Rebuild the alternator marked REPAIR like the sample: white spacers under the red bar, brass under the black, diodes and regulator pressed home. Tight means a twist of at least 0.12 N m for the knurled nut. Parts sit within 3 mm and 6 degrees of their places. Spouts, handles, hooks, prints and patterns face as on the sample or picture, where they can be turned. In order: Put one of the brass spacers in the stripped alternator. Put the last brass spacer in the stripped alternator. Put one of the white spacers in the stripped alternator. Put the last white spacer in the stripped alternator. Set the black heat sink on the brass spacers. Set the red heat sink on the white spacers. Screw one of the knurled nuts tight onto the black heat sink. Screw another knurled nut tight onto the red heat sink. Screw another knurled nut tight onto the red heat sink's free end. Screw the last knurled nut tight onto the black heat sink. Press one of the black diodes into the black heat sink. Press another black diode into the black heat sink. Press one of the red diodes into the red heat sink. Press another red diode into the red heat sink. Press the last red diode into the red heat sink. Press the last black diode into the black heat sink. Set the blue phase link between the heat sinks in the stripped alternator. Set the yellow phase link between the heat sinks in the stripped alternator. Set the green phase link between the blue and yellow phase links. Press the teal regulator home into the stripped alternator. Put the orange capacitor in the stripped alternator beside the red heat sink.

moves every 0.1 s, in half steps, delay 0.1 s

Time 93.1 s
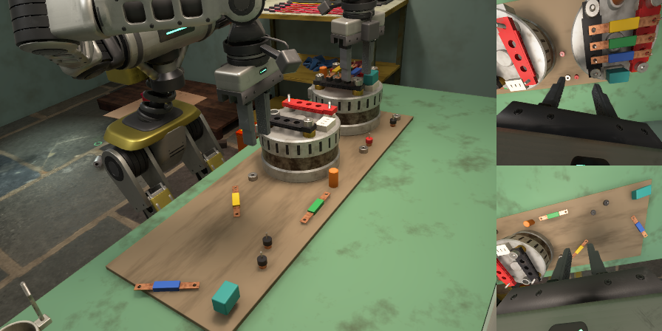C531 R494576397500600500442500419031e420524403 L553582471499600500575500566052e539525540

R464504450 L506534448498420499500
R480512471 L505548460498422499492
R493510489 L504560473500420500500
L504566480500422500497
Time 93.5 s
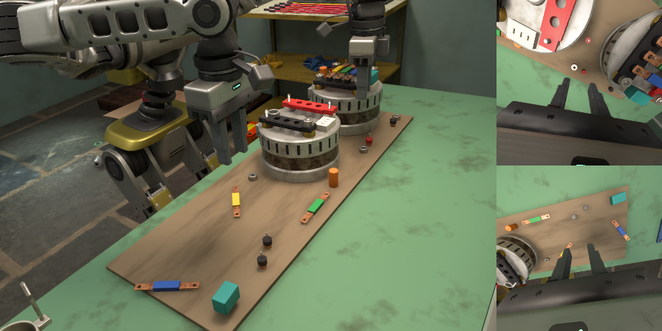C531 R487578387500600500442500419031e416526401 L554592460499600500517500599036e537529529

L502572488500440500500
L501576493498462499500
L501564496498482499500
L500546500
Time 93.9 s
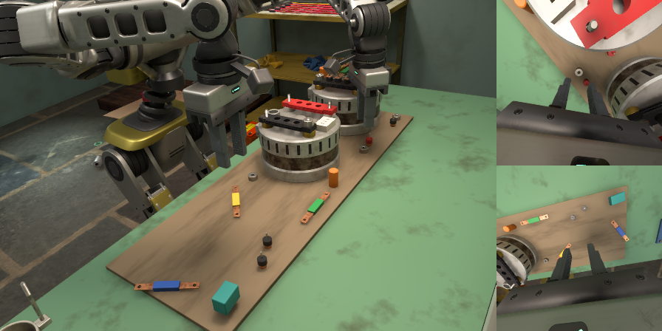C531 R487578387500600500442500419031e416526401 L555607458500600500485500599033e537536526

L500524500
L500508500
hold
hold
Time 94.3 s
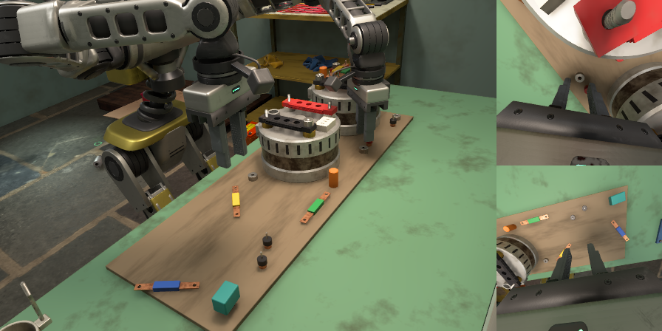C531 R487578387500600500442500419031e416526401 L555611458500600499485501599033e537537526

L499512502503500500500
L499524502
L497532500
L500532500
L500528500
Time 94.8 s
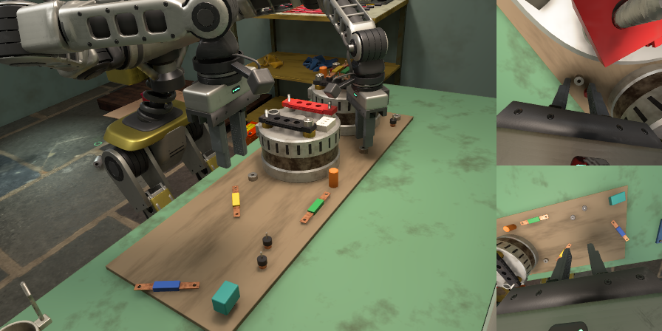C531 R487578387500600500442500419031e416526401 L554616458500600501485499599033e537541524

L500524500
L500514500
hold
hold
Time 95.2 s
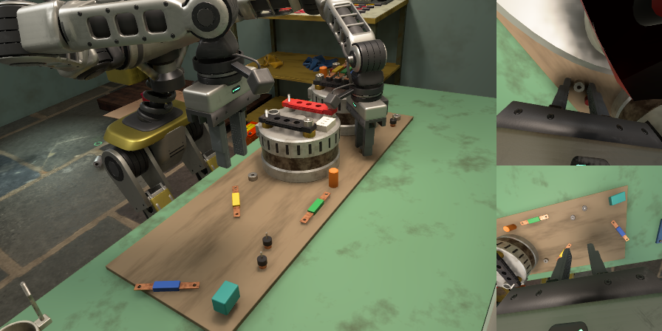C531 R487578387500600500442500419031e416526401 L554620458500600501485499599033e538542524

L500500500500500500482
hold
hold
hold
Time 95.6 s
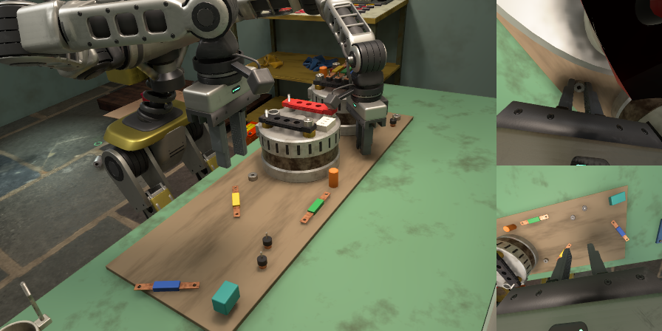C531 R487578387500600500442500419031e416526401 L554620458500600501485499599019e538542524

L500500500500500500493
L500500500500500500504
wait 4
L500480500
L496458499500496500500
L487434497500472500500
L475418495500446500500e487440503
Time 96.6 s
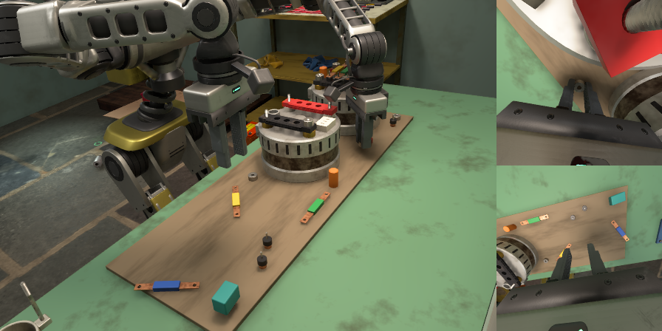C531 R487578387500600500442500419031e416526401 L553612457500600501476499597019e537538525

L468408492500430500500
L462408492500422500500
L459410493500418500500
L459414493502420501500
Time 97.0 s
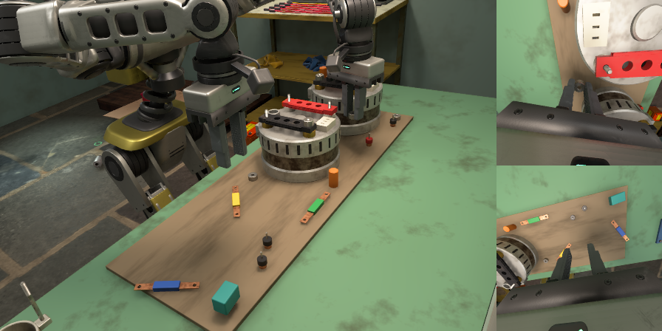C531 R487578387500600500442500419031e416526401 L544590456500600500423500564019e533524526

L454432490500428503500
L452456489499440502500
L461484491500460500500
L474504494500480500500
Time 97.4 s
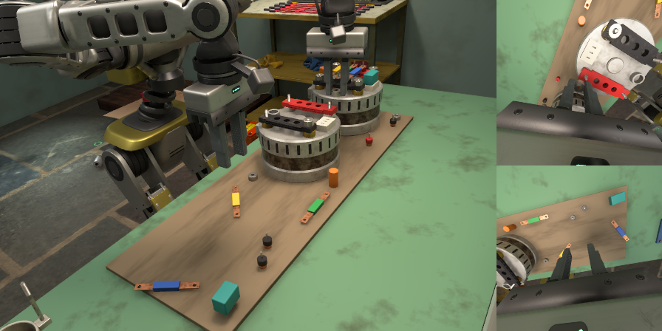C531 R487578387500600500442500419031e416526401 L536582454500600500405500532019e528516525

L488510498500492500500
hold
hold
hold
L500508497
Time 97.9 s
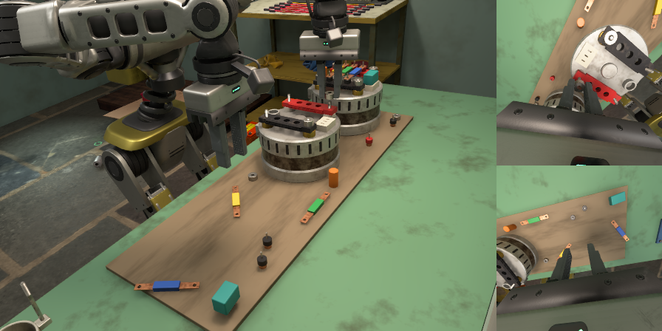C531 R487578387500600500442500419031e416526401 L534583454500600500404500529019e528516524

L498514496
L500518497
L500516500
L500518500
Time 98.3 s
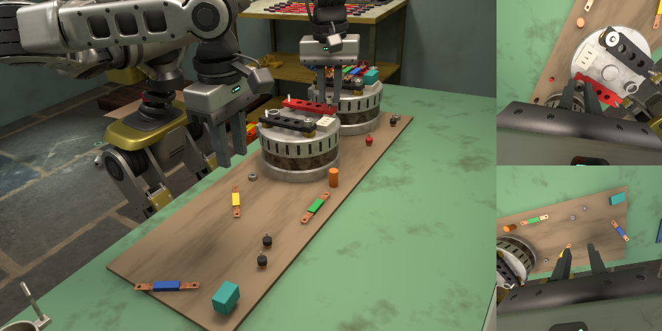C531 R487578387500600500442500419031e416526401 L534587453500600500404500529019e528517523

L501514498
L500508500
hold
hold
L501506498500544500500
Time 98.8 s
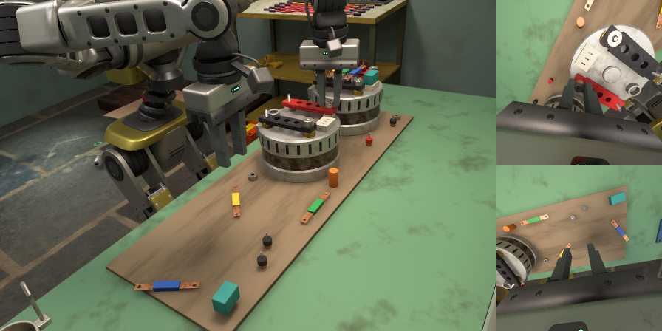C531 R487578387500600500442500419031e416526401 L534588453500600500404500529019e528518523

L501506498500590500500
L501506498500606500500
L501506498500606500500
L501506498500608500500
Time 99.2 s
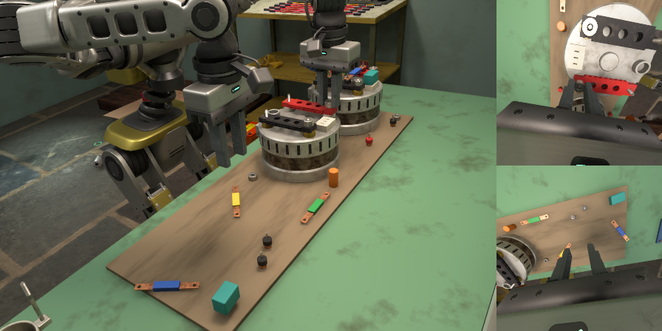C531 R487578388500600500442500419031e416526401 L534588453500600500446500584019e531521524

L501506498500608500500
L501506498500608500500
L501506498500608500500e507514501
L501506498500608500500
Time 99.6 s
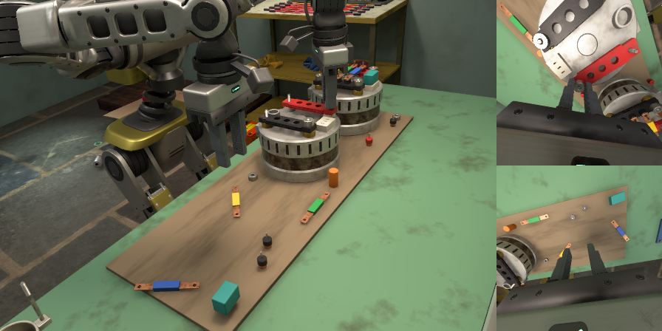C531 R487578388500600500442500419031e416526401 L534588453500600500513500599019e533525525

L501506498500608500500
L501506498500608500500
L500506497500608500500
L501506496500608500500
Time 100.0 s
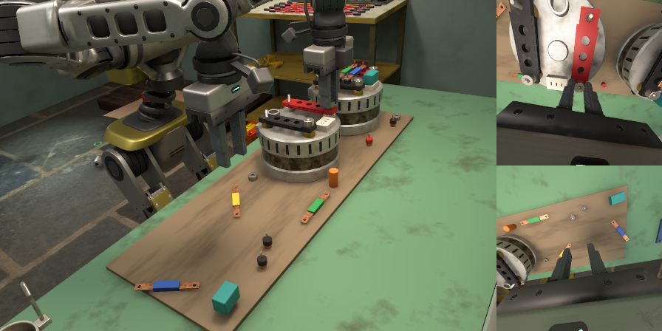C531 R487578388500600500442500419031e416526401 L534588453500600500580500560019e535528525

L501506496500608500500
L500506497500608500500
L500506497500608500500e501506498
L500506497501608498500
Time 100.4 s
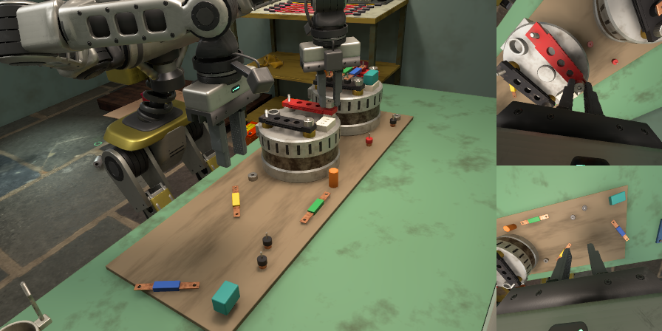C531 R487578388500600500442500419031e416526401 L534588453500600500599500485019e535530526

L500506497501608498500
L500506497500608500500
L500504497500608500500
L500504497500608500500
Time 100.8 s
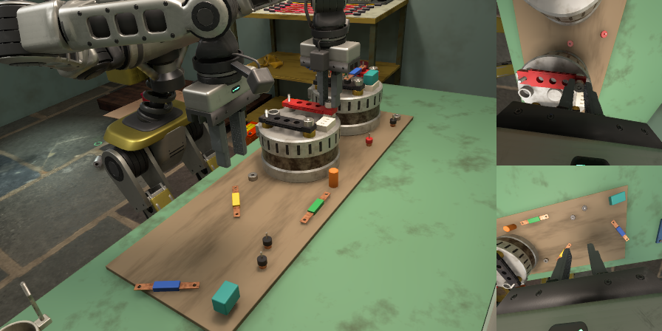C531 R487578388500600500442500419031e416526401 L534588453500600500559500419019e536533525

L500504497500608500500
L500504497500608500500
L500504497500608500500
L500504497500608500500
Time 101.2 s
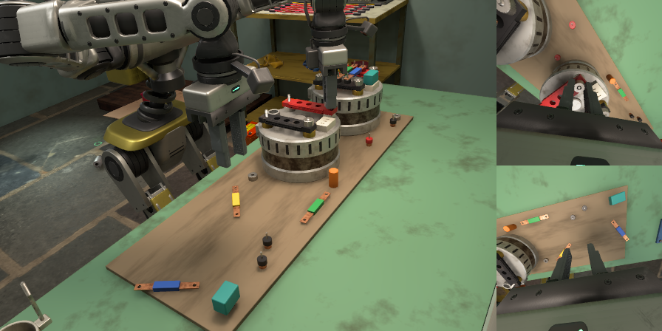C531 R487578388500600500442500419031e416526401 L534588453501600500484500401019e537535525

L498504499502608501500
L498504499502608501500
L498504499502608501500e500504500
L498504499500608500500
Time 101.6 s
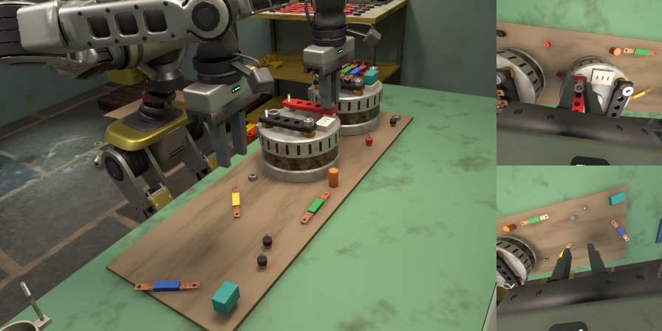C531 R487578387500600500442500419031e416526401 L534588453500600500418500443019e537537525

L498504499500600500500
L498504499500564500500
hold
hold
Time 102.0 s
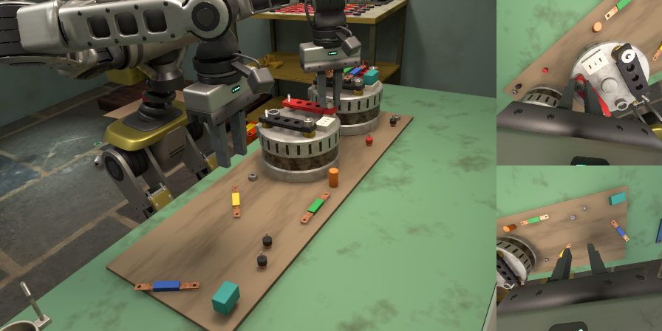C531 R487578387500600500442500419031e416526401 L534588453500600500400500496019e537538525

hold
L501504498500502500510
L501504498500502500508
hold
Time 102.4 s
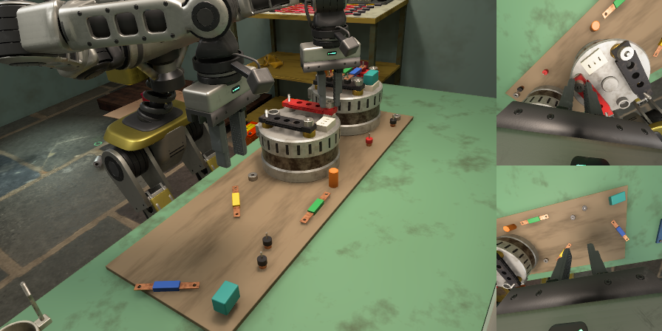C531 R487578387500600500442500419031e416526401 L534588453500600500400500497027e537538525

hold
L499500502500476500500
L500500500500434500500
L500500500500404500500
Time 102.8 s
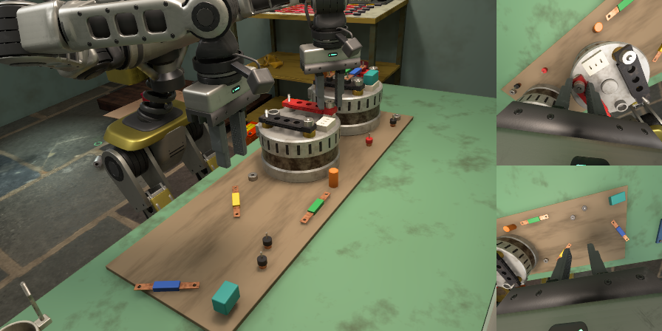C531 R487578387500600500442500419031e416526401 L534588453500600500403500475027e537538525

L500500500500396500500
L500500500500394500500
L500500500500394500500e497486500
L500498500500394500500
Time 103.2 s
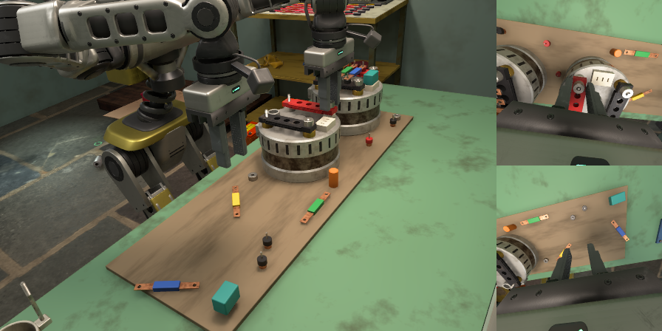C531 R487578387500600500442500419031e416526401 L534588453500600500449500414027e537536525

L500498500500394500500
L498500499499394502500
L500500500500394500500
L502500501500394500500
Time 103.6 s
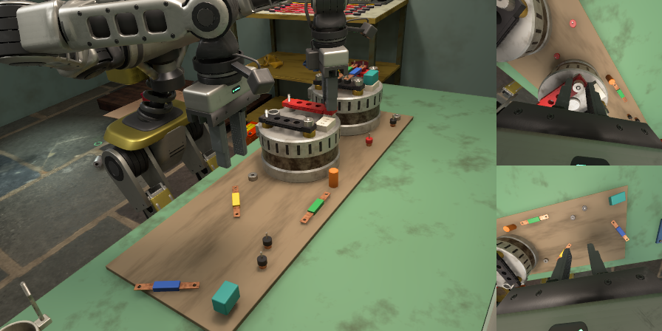C531 R487578387500600500442500419031e416526401 L534588453500600500526500403027e537534525

L500500500500396500500e496486502
L500500500500396500500
L498500499500394500500
L500500500500394500500
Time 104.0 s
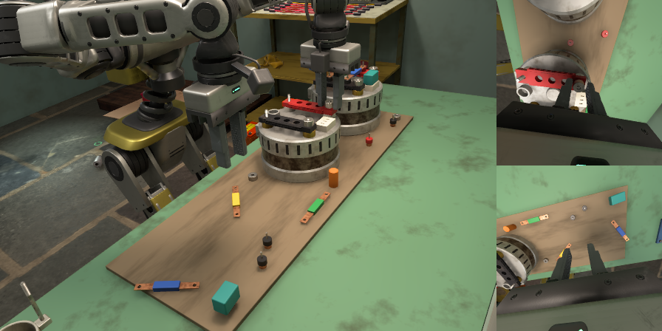C531 R487578387500600500442500419031e416526401 L534588453500600500591500459027e536532525

L500500500500394500500
L500500500498394499500
L500500500498394499500e494482501
L500500500500394500500
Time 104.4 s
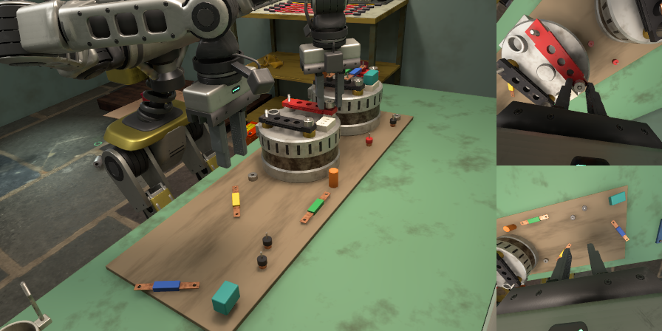C531 R487578387500600500442500419031e416526401 L534588453500600500596500527027e535529525

L500500500500394500500
L500500500500394500500
L500500500500394500500
L500500500500394500500
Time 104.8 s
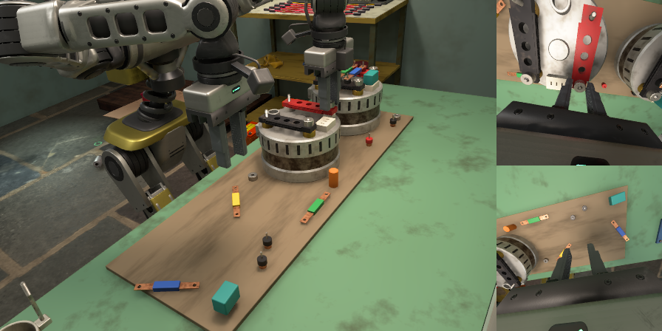C531 R487578387500600500442500419031e416526401 L534588453500600500549500587027e534526525

L500500500500396500500e490480500
L500500500500396500500
L500500500500394500500
L500500500500394500500
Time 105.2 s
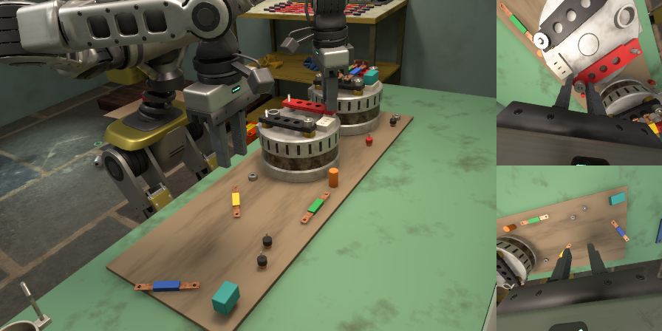C531 R487578387500600500442500419031e416526401 L534588453500600500473500596027e532523524

L500500500500394500500
L500500500500394500500
L500500500500394500500
L500498500500418500500
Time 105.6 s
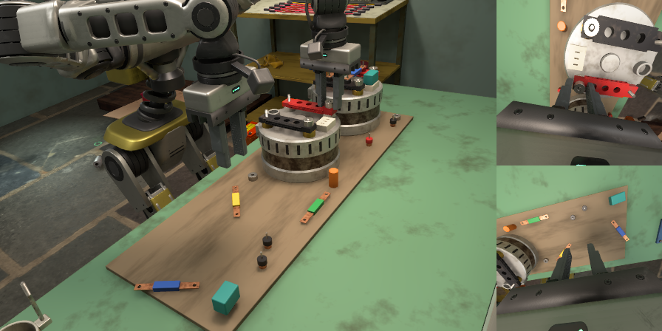C531 R487578387500600500442500419031e416526401 L534588453500600500412500548027e529519523

L500500500500460500500
L500500500
hold
L500500500500500500488
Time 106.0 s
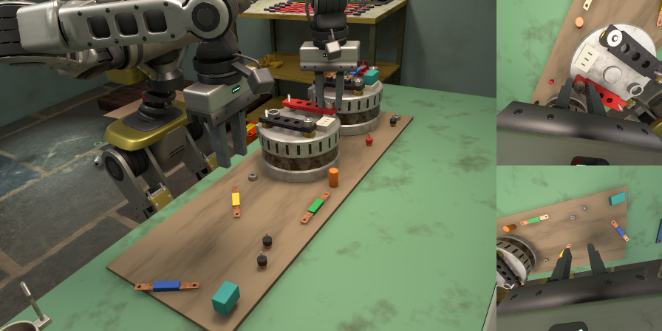C531 R487578387500600500442500419031e416526401 L534588453500600500405500532027e529519523

hold
hold
hold
L500500500500502500493
hold
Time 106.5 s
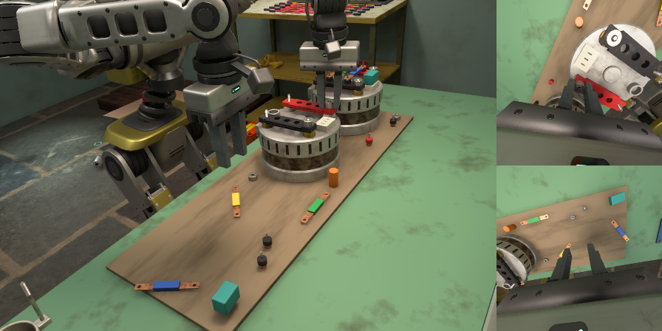C531 R487578387500600500442500419031e416526401 L534588453500600500405500532019e529519523

L500500500500500500504
hold
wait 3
L500500500500544500500
L500500500500588500500
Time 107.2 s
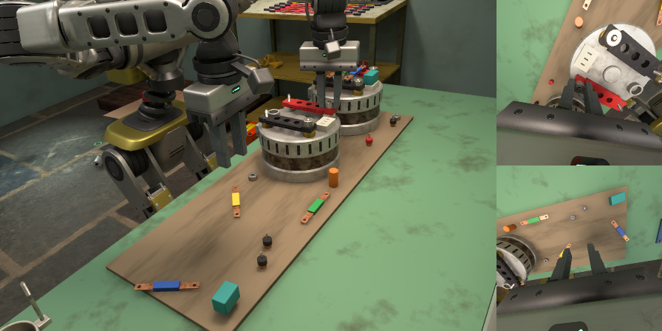C531 R487578387500600500442500419031e416526401 L534588453500600500410500543019e529519524

L500500500500604500500
L501500498500606500500
L501500498500606500500e507512504
L501500498500606500500
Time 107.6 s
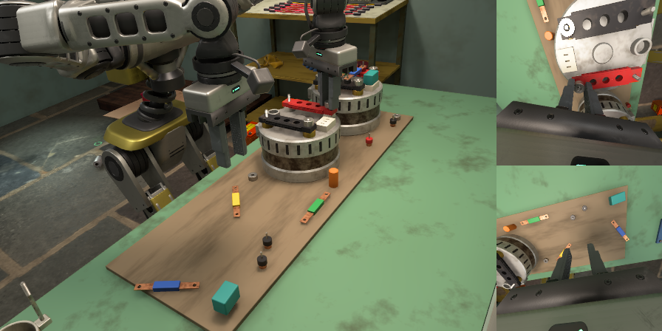C531 R487578388500600500442500419031e416526401 L534588453500600500467500594019e532523524

L501500498500606500500
L501500498500606500500
L503500497500606500500
L503500497500606500500
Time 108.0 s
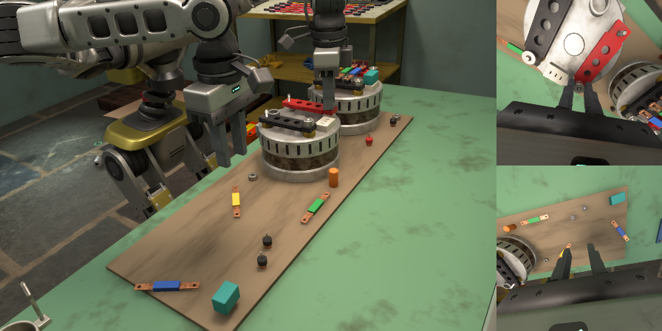C531 R487578388500600500442500419031e416526401 L534588453500600500544500590019e534526525

L503500497500606500500
L503500497500606500500
L501500496500606500500
L501500496500606500500e501506498
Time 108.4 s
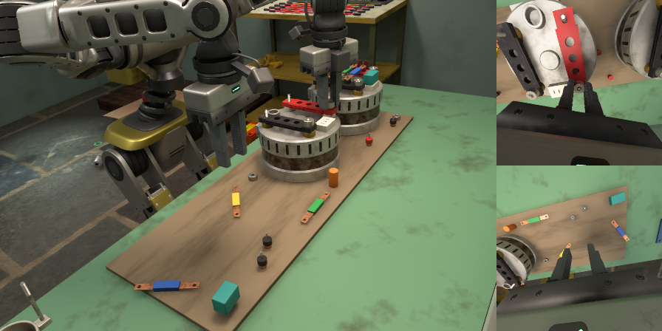C531 R487578388500600500442500419031e416526401 L534588454500600501595500532019e535530525

L501500496500606500500
L501500496500606500500
L501500496499606502500
L499500494499606502500
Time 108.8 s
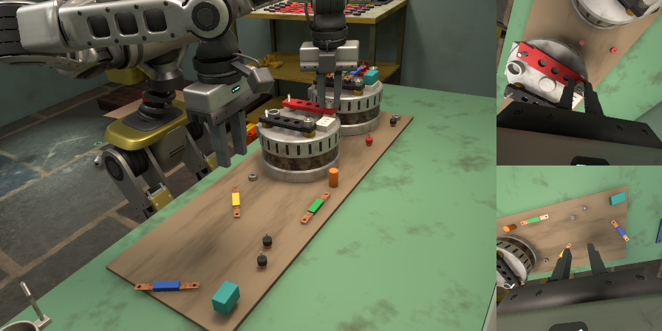C531 R487578388500600500442500419031e416526401 L534588454500600501589500455019e536532525

L498500496500606500500
L498500496500606500500
L498500496500606500500
L498498496500606500500
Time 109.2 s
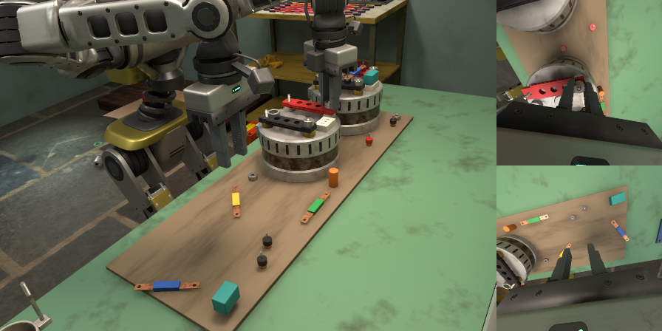C531 R487578388500600500442500419031e416526401 L535588453501600500531500405019e537534525

L497498497500606500500
L497498497500606500500
L497498497502606501500e498504496
L498498499502606501500
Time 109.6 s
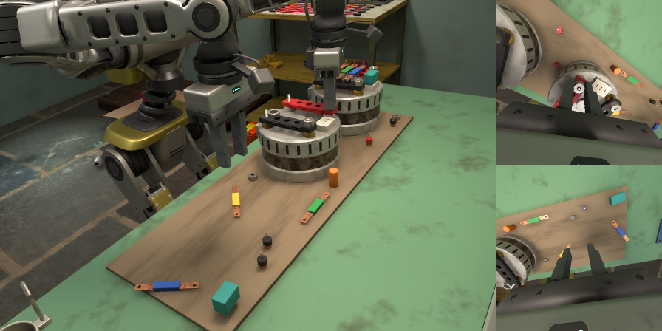C531 R487578387500600500442500419031e416526401 L535588453500600500454500411019e537536525

L498498499500606500500
L498498499500606500500
L498498499500606500500
L498498499500600500500
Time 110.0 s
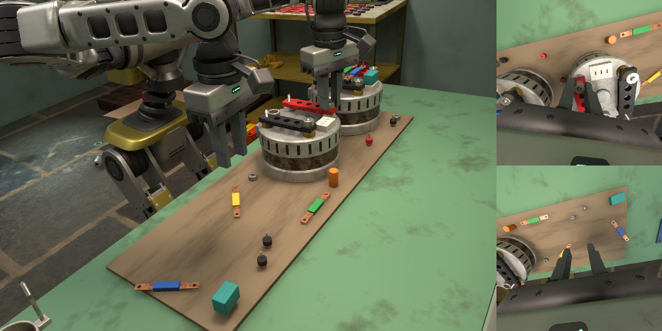C531 R487578387500600500442500419031e416526401 L534588453500600500402500479019e537538525

L500498500500564500500
hold
L500498500
hold
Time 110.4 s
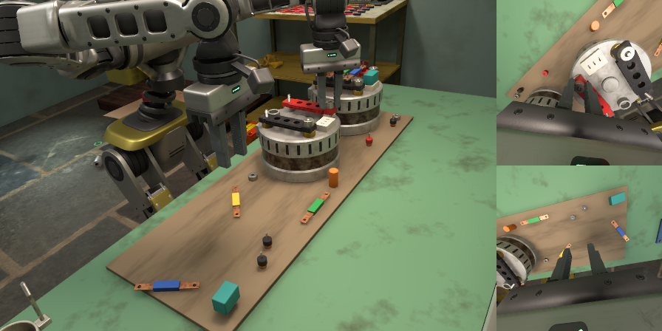C531 R487578387500600500442500419031e416526401 L534588453500600500400500498019e538539525

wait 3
L500496500
hold
hold
L500496500500500500510
L500496500500500500507
hold
hold
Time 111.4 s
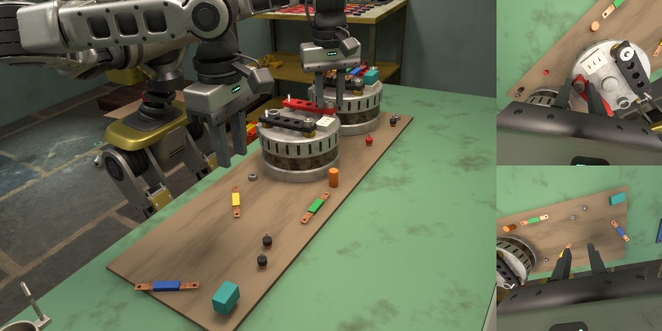C531 R487578387500600500442500419031e416526401 L534588453500600499400500498026e538539525

L500502500500476500500
L500502500500434500500
L500500500500406500500
L500500500500396500500
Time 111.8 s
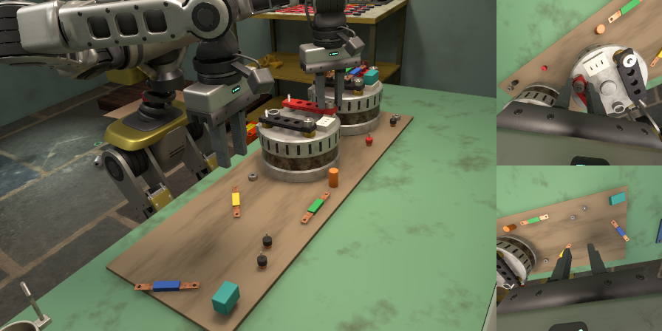C531 R487578387500600500442500419031e416526401 L534588453500600500409500458026e537538525

L500500500500394500500
L500500500500394500500
L500500500500394500500
L500500500500394500500
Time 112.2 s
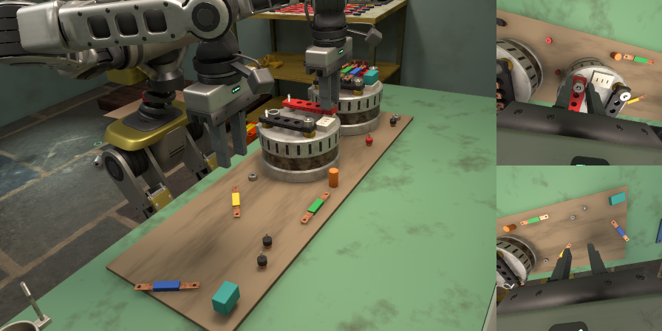C531 R487578387500600500442500419031e416526401 L534588453500600500466500406026e537537525

L500500500500394500500
L498500499499394502500
L500500500500394500500
L500500500500394500500e497488500
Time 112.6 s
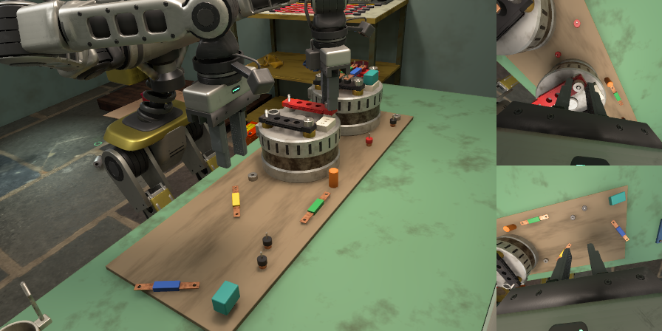C531 R487578387500600500442500419031e416526401 L534588453500600500534500406026e537536525

L500500500500394500500
L500500500498394499500
L500500500500394500500
L500500500500396500500
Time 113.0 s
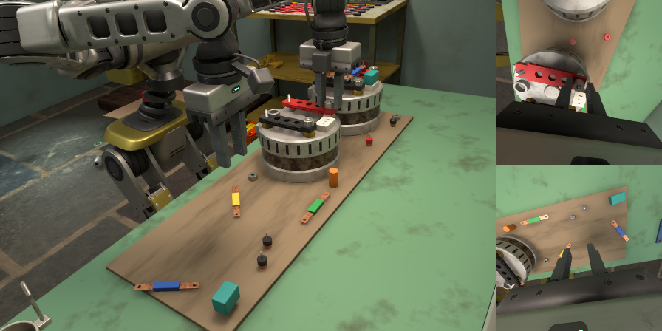C531 R487578387500600500442500419031e416526401 L534588453500600500591500458026e536534525

L500500500500396500500
L500500500500394500500e495482503
L500500500500394500500
L500498500500394500500
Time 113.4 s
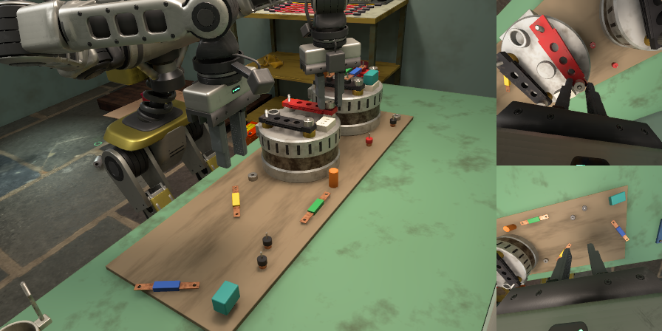C531 R487578387500600500442500419031e416526401 L534588453500600500594500535026e535531525

L500500500498394499500
L500500500500394500500
L500500500500394500500
L500500500500394500500
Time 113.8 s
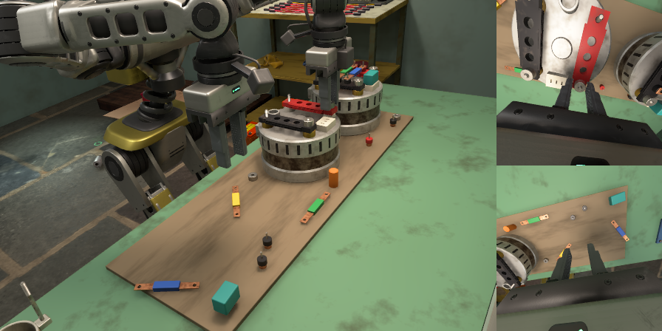C531 R487578387500600500442500419031e416526401 L534588453500600500532500595026e534529525

L499500502500394500500
L500500500500394500500
L500500500500394500500e490480497
L500498500500394500500
